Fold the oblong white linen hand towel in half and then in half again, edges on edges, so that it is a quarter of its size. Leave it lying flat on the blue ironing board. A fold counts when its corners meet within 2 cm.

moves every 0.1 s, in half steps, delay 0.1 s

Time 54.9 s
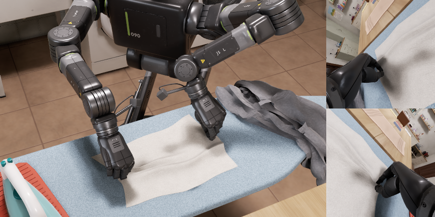C544 R477749445495600496554500416000t515529624i519543623m506545563r490543556l478542551e428703535 L539749485515598509445501584000t515451623i516440624m507455563r490457556l478458551e585663520

Lt501497499i500502499m500500501
Lt500504501i499498501m499501511r500503510l501502509
Lt500501501i500500501
R500498502 Lt500505501i500501501
R500498502 Li500504500
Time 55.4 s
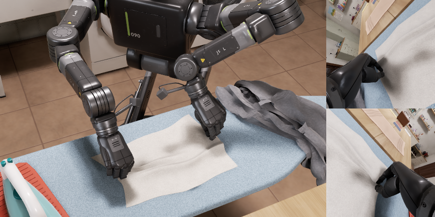C544 R476749445495600496554499416000t515530624i519543623m506545563r490543556l478542551e428703535 L539749485515598509445501584000t515454624i515438625m506457573r490460565l479461559e585663521

Li500504500m500500501
Li500504500
Li500504500
L500494502t500511500i499497500
L500488502t500516500i499490500
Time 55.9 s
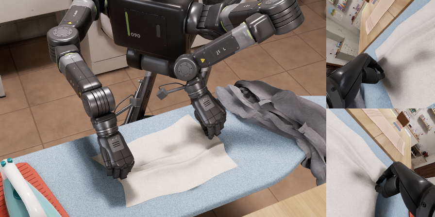C544 R477749445495600496554499416000t515530624i519543623m506545563r490543556l478542551e428703535 L539749485515598509445501584000t515458624i516443626m506456574r490460566l479461560e585663521

L502478502498500504500t500519500i499485500
L502470500495500508500t500519500i499482500
L506470499493500511500t501516500i500484500
L508474497491500515500
L509482495491500515500t500505500
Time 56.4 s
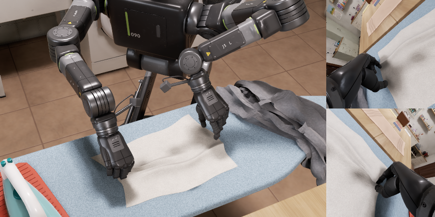C544 R477749445495600496554499416000t515530624i519543623m506545563r490543556l478542551e428703535 L540743485510599506445501584031t515485624i515421626m506456574r490460566l479461560e589663524

L507488495491500515500
L502492498493500511500
hold
hold
hold
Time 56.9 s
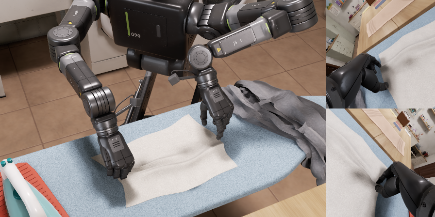C544 R477749445495600496554499416000t515530624i519543623m506545563r490543556l478542551e428703535 L541741483500600500445500584035t515488624i515418625m506456574r490460566l479461560e597667529

L500508502t500496500i500502500
L500518500t500492499i500507499m500500498r500499499l500500498
L500524500t500497500i500502500m500500499r500499500l500500499
L498522498t500502500i500499500m500500501
L498518500m500500501r500500501l500500501
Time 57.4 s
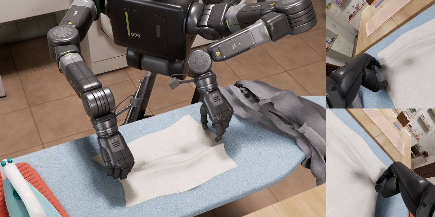C544 R477749444495600496554499416000t515530624i519543623m506545563r490543556l478542551e428703535 L541745483500600500445500584029t515483624i515422625m506456573r490459566l479461559e597668527

L498516500
L498512502
L498510502
L498506502
L500504502
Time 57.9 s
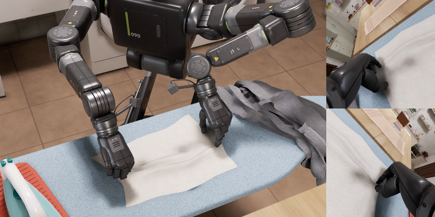C544 R477749444495600496554499416000t515530624i519543623m506545563r490543556l478542551e428703535 L540749482500600500445500584032t515486624i515420625m506456574r490459566l478461560e596669525

L500502502
hold
hold
Lt500494500i500505500
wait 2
L500504502i500505500
